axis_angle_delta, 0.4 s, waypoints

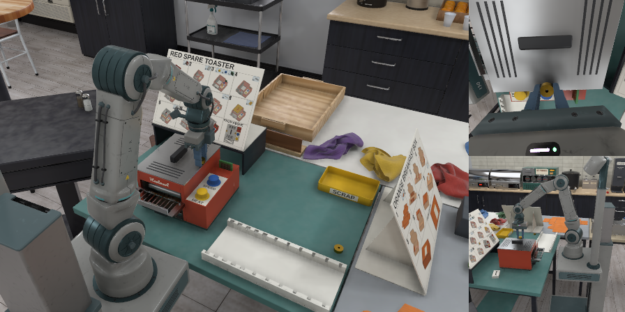R 460 -19 185, 0 0 -100, 100 1 0, 25. Base. Camera -420 -522 913, 75 33 -58, 40 -92 0

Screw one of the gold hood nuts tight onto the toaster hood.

position: 0.1 0.1 0.0; rotation: -0.01 0.00 -1.00 52.8; gripper: 0.0
base: 0.0 0.0 0.0
